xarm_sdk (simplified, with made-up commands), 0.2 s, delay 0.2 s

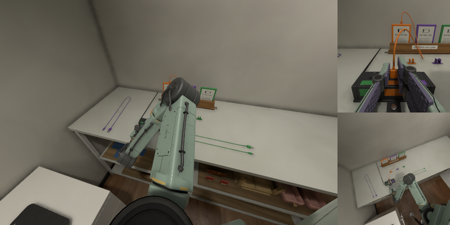R 724 -82 58, 81 -58 -4, -58 -81 0, 15. Base. Head -20 41. Camera 233 -29 544, 71 -26 -66, -34 -94 0
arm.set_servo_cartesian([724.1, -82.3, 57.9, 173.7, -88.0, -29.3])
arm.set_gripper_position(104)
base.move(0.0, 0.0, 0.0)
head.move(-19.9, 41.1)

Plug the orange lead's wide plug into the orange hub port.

arm.set_servo_cartesian([723.7, -81.9, 57.2, 158.0, -88.5, -13.5])
arm.set_gripper_position(197)
base.move(0.0, -0.1, 0.0)
